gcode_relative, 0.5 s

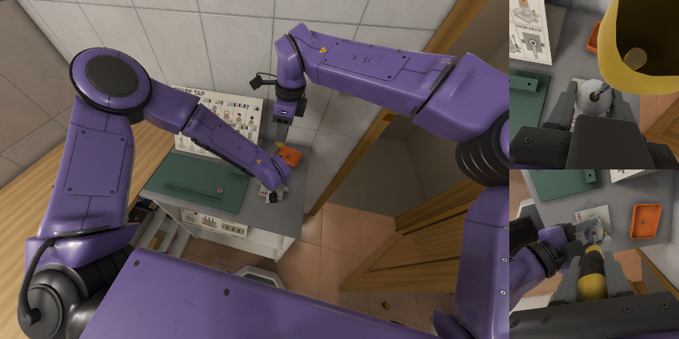R 508 33 313, 0 0 -100, 100 -5 0, 30. L 507 33 150, 67 -1 -74, -1 -100 0, 47. Base. Head 14 54. Camera 121 18 661, 56 14 -81, 25 -97 0

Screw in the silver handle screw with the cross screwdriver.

T1 G91 G1 X-0.5 Y-1.7 Z-2.5 A0.1 B-0.1 C56.5 S20.3
T2 G91 G1 X0.0 Y0.0 Z0.0 A0.0 B0.0 C0.0 S36.2
